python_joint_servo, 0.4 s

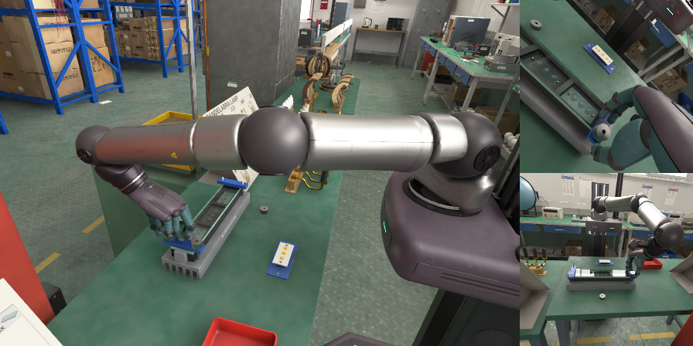R joints -33 84 -64 41 -124 -113 -15, 589 132 915, 1 -1 -100, -98 -19 -1, 38, tips 15 21 124, 24 73 125, 6 73 125, -10 40 66, -22 39 60. Torso joints 751. Base. Camera 258 587 1376, 24 -84 -49, -95 -30 4
arm.servo_j([-0.577, 1.473, -1.109, 0.712, -2.159, -1.967, -0.265])
arm.gripper.move(0.038)
arm.move_thumb(0.015, 0.021, 0.124)
arm.move_index(0.024, 0.073, 0.125)
arm.move_middle(0.006, 0.073, 0.125)
arm.move_ring(-0.010, 0.040, 0.066)
arm.move_little(-0.022, 0.039, 0.060)
torso.move(0.751)
base.move(0.000, 0.000, 0.000)

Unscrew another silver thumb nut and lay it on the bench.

arm.servo_j([-0.477, 1.316, -0.902, 0.993, -1.869, -1.755, 0.497])
arm.move_middle(0.006, 0.072, 0.125)
arm.move_little(-0.021, 0.039, 0.060)
